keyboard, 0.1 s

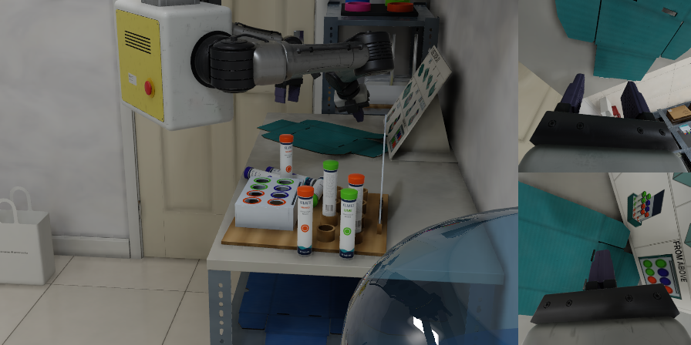R 305 578 2134, 39 82 42, 91 -29 -30, 0. L 91 582 2365, -8 99 -10, -64 -13 -75, 60. Base. Camera 1528, 0 34 94, 100 0 0

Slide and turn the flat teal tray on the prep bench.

R> d7 f2 w5 z3 L> d4 f9 w3 e1
